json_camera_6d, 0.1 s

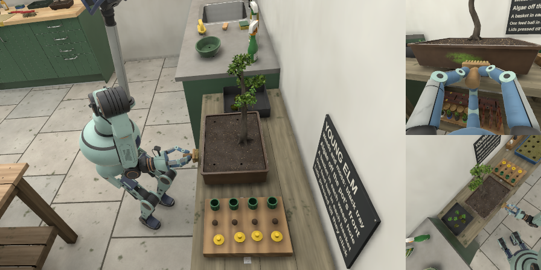R -70 96 1190, 98 -22 2, 21 94 -28, 20, tips 0 -16 146, 16 10 146, -16 9 147. Base. Camera 911, -12 -73 -68
{"arm": {"position": [-0.070, 0.096, 1.190], "rotation": [-0.046, -0.278, -0.959, 0.214, 0.935, -0.282], "gripper": 0.020, "thumb": [0.000, -0.016, 0.146], "index": [0.016, 0.010, 0.146], "middle": [-0.016, 0.009, 0.147]}, "base": [0.000, 0.000, 0.000]}

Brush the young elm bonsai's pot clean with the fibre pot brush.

{"arm": {"position": [-0.070, 0.096, 1.190], "rotation": [-0.054, -0.281, -0.958, 0.217, 0.933, -0.286], "gripper": 0.005, "thumb": [0.000, 0.002, 0.137], "index": [-0.008, -0.003, 0.131], "middle": [0.007, -0.004, 0.132]}, "base": [0.000, 0.000, 0.000]}
